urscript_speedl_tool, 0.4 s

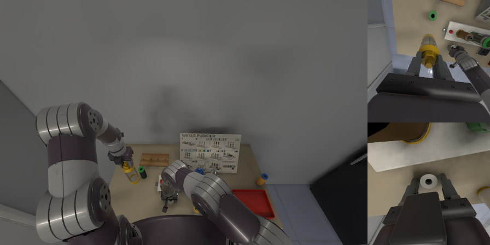R -83 1000 304, 1 100 0, 100 -1 0, 59. L -289 665 369, 1 100 -1, 100 -1 0, 37. Base. Camera 1015, 0 70 71, 100 0 0

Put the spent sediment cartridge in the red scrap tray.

speedl(in_tool([0.001, -0.001, -0.038, 0.00, 0.00, 0.00]), a=5) # right
rq_move(96) # right
speedl(in_tool([0.000, 0.000, 0.000, 0.00, 0.00, 0.00]), a=5) # left
rq_move(182) # left
set_base([0.000, 0.000, 0.000])
